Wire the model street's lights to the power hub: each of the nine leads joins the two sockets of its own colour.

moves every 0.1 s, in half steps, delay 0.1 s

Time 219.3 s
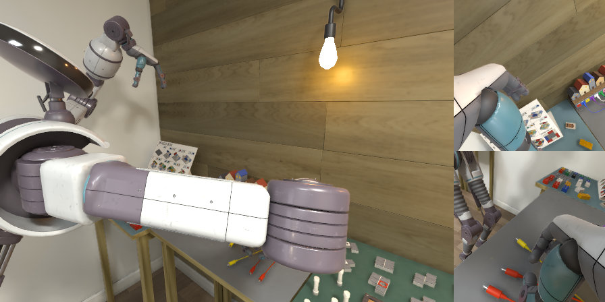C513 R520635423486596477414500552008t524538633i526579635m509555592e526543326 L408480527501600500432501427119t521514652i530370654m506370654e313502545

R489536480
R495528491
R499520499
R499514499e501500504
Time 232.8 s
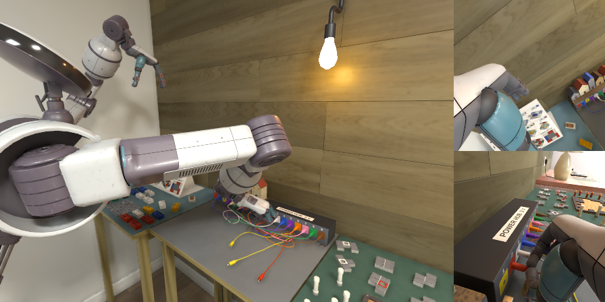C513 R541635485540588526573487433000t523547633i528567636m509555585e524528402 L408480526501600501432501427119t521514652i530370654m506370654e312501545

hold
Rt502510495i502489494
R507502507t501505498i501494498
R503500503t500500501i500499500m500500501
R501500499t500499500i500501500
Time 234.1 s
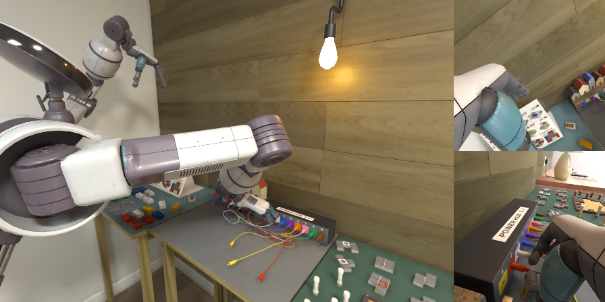C513 R541635485540588526573487433004t524541633i526576636m509554589e524528401 L408480527501600501432501427119t521514652i530370654m506370654e312501545

hold
Rm499500501
R497498497t500498500i500502500
R493492493m500500501
R486488485t500498500
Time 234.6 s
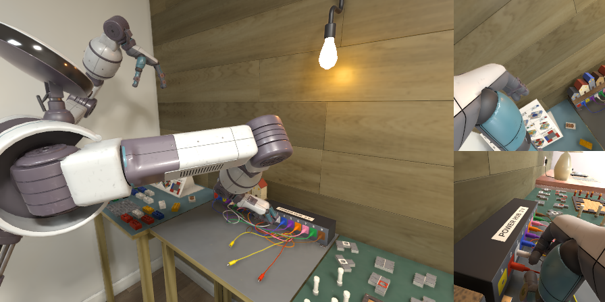C513 R541635485540588526573487433004t524540633i526576636m508554592e524528401 L408480527501600501432501427119t521514652i530370654m506370654e312501545

R481482477
R474482467500514503500
R469486458500540503500
R465494456500564506500
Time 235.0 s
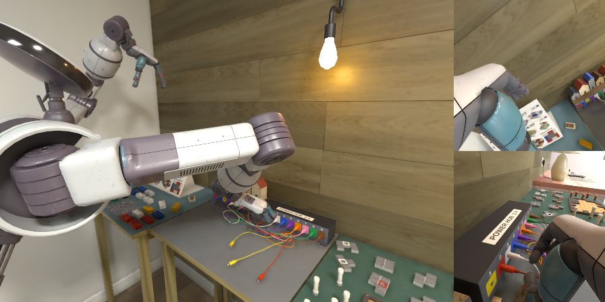C513 R538631480540588525571487431007t524539633i526578636m509554593e525526398 L408480527501600501432501427119t521514652i530370654m506370654e312501545

R469498461498580507500e492532532
R474500467500586508500e486516543
R476500468501588507500e487510536
R476498465501588507500e489500529
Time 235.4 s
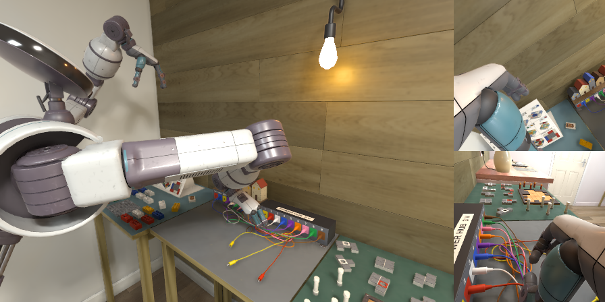C513 R531631470544590504529490405007t524539633i526578636m509554593e524530403 L408480527501600501432501427119t521514652i530370654m506370654e313502545

R476500462501588507500e495502513
R479498465504586507500e505512490
R479500465505586506500e514526468
R482502463505588506500e520530448
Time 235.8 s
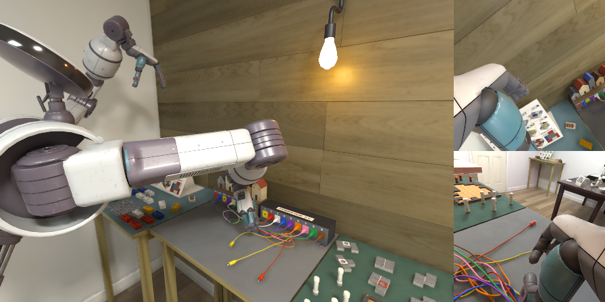C513 R525630461534592479463493407007t524539633i526578636m509554593e524532403 L408480527501600501432501427119t521514652i530370654m506370654e312501545

R482502460505588506500e524528434
R482500460507588504500e524516420
R482500460506588503500
R482500460507588502500
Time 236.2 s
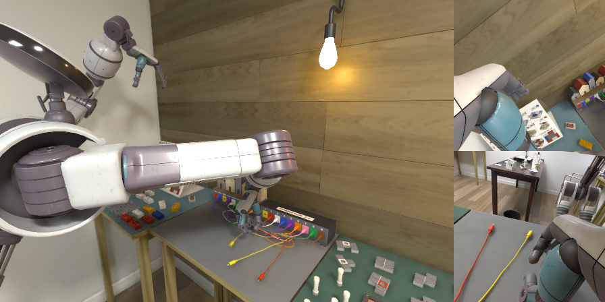C513 R521630453516593467416495446007t524539633i526578636m509554593e528536388 L408480527501600501432501427119t521514652i530370654m506370654e312501545

R480504458507586502500e521522376
R482504457507586502500
R482504454506588500500
R482502454506588497500
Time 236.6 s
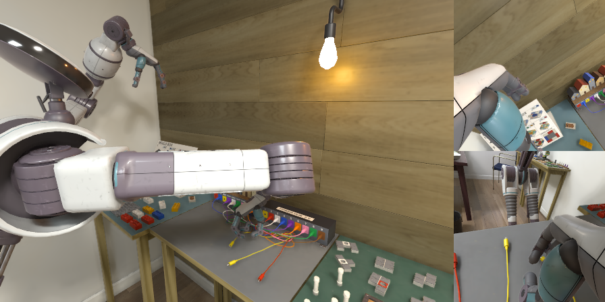C513 R516631446499594467400497495007t524539633i526578636m509554593e531539370 L408480527501600500432501427119t521514652i530370654m506370654e313502545

R479506454506588497500
R479508457506586497500
R480508458506582497500
R484508463504568499500e468496374
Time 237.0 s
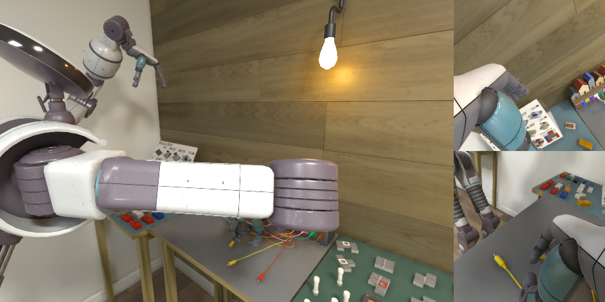C513 R511632437484596475415499553007t524539633i526578636m509554593e530540339 L408480527501600500432501427119t521514652i530370654m506370654e313502545

R487508468504552499500
R489506480501534499500
hold
hold
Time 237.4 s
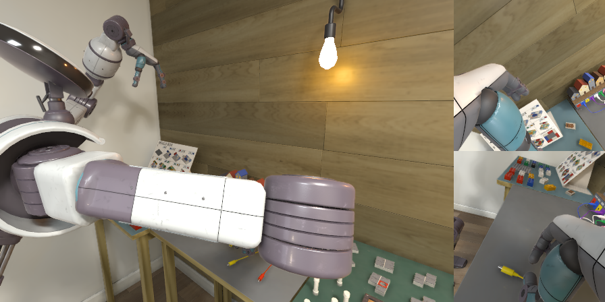C513 R508633431478596484441500581007t524539633i526578636m509554593e524539319 L408480527501600501432501427119t521514652i530370654m506370654e313502545

hold
hold
R490508493500502500500
R479518487
